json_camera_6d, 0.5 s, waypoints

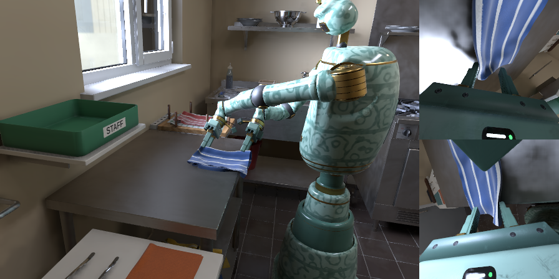R 152 51 1335, -45 85 -25, 17 36 92, 45. L -21 34 1374, -45 86 -25, -17 -36 -92, 45. Base. Camera 1413, 3 -94 -34
{"right": {"position": [0.152, 0.051, 1.335], "rotation": [-0.875, -0.370, 0.313, 0.174, 0.364, 0.915], "gripper": 0.045}, "left": {"position": [-0.021, 0.034, 1.374], "rotation": [0.876, 0.372, -0.306, -0.170, -0.357, -0.919], "gripper": 0.045}, "base": [0.000, 0.000, 0.000]}

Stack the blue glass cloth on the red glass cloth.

{"right": {"position": [0.152, 0.049, 1.335], "rotation": [-0.875, -0.370, 0.313, 0.174, 0.364, 0.915], "gripper": 0.045}, "left": {"position": [-0.021, 0.032, 1.375], "rotation": [0.877, 0.371, -0.306, -0.170, -0.356, -0.919], "gripper": 0.045}, "base": [0.000, 0.000, 0.000]}
